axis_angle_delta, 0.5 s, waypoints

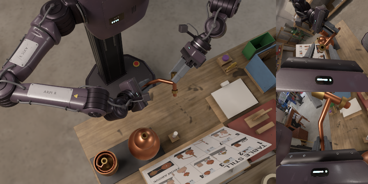R 397 -69 1097, -26 80 -54, 86 -7 -51, 13. L 452 5 1176, 13 -81 -57, -64 37 -67, 48. Base. Camera 721 -323 2022, -32 21 -93, 56 83 -1

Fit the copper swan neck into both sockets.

right position: 0.0 0.1 0.0; rotation: 0.58 -0.79 0.17 0.1; gripper: 0.0
left position: 0.0 0.0 0.1; rotation: -0.67 -0.74 0.08 0.3; gripper: 0.8
base: 0.0 0.0 0.0
